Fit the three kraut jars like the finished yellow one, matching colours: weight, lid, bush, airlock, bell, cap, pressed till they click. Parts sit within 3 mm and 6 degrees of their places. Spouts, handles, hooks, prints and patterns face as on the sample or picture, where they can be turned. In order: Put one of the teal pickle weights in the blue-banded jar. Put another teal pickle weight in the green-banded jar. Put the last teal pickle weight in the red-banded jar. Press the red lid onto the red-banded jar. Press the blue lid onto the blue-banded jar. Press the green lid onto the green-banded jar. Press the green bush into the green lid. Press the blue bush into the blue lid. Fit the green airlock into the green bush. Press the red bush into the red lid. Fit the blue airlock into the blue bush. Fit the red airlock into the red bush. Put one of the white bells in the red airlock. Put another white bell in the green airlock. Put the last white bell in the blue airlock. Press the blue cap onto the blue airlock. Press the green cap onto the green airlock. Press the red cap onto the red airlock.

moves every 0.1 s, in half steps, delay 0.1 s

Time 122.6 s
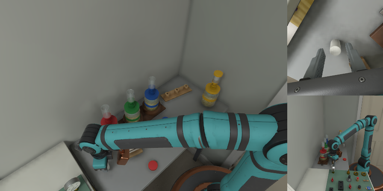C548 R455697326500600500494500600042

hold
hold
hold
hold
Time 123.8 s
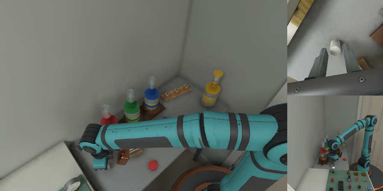C548 R455697326500600500494500600027

R503498499500500500497
hold
R502496501500500500497
hold
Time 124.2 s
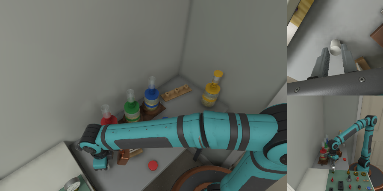C548 R455697326500600500494500600022

R502498501500500500497
hold
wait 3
R502480501
R502460501
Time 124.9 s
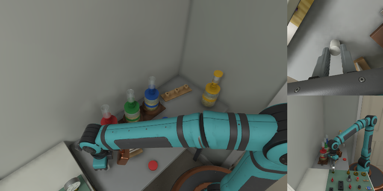C548 R455697326500600500494500600021

R502424501
R504396500
R503374503
R503366508
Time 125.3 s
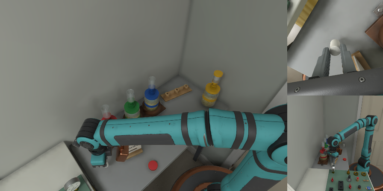C548 R455684326500600500494500600021

R503364519
R502364529
R504368545
R504376561
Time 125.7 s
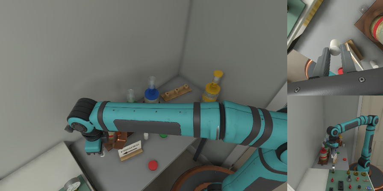C548 R455660330500600500494500600021

R506388577
R507398593
R508412606
R509424613
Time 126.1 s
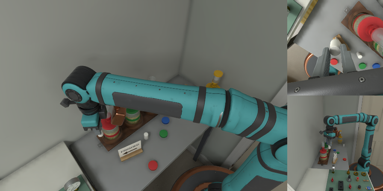C548 R456641343500600499494501600021

R508442611
R507460599
R505484574
R504504545
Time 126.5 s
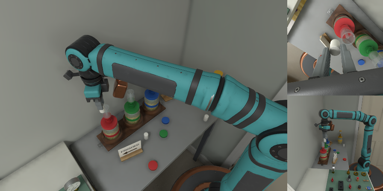C548 R456631362500600499494501600021

R504510521
hold
hold
hold
